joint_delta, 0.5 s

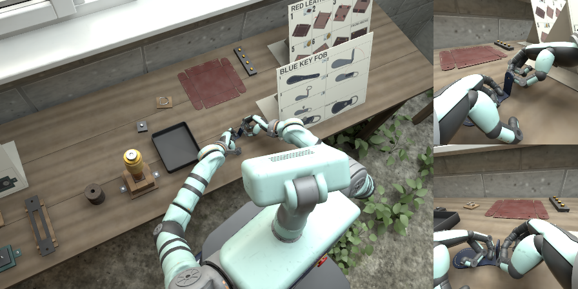R joints -11 35 4 124 59 -50 62, 422 -285 27, 29 68 -67, 92 -39 0, 0, tips 14 33 90, 17 42 91, 5 36 58. L joints 48 -1 -57 77 49 -47 67, 399 -253 3, -37 -61 -70, -88 48 5, 28, tips 13 -11 91, 14 -68 90, 5 -37 62. Torso joints 204. Base. Camera 83 270 1199, 27 -34 -90, -65 -76 9

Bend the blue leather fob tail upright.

R500500500499501501499501t500501499i500498499m500500500 L521504481493503510521501t500500500i498499501m500500501 B500500500
